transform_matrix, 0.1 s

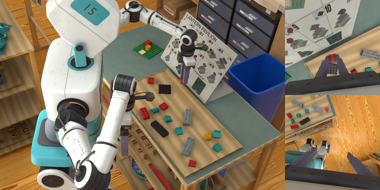R 240 -260 1063, 0 0 -100, 0 -100 0, 128. L 535 304 832, 1 0 -100, 19 -98 0, 30. Base. Camera 251 -1136 2146, 4 71 -70, 100 -2 3
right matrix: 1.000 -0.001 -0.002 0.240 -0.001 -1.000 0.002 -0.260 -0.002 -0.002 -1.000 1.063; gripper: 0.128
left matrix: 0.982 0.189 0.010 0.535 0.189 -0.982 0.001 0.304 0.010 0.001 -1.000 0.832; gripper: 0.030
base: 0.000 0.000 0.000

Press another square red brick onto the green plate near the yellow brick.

right matrix: 1.000 -0.001 -0.001 0.240 -0.001 -1.000 0.001 -0.260 -0.001 -0.001 -1.000 1.063
left matrix: 0.998 0.068 -0.001 0.509 0.068 -0.998 0.001 0.349 -0.001 -0.001 -1.000 0.835; gripper: 0.000
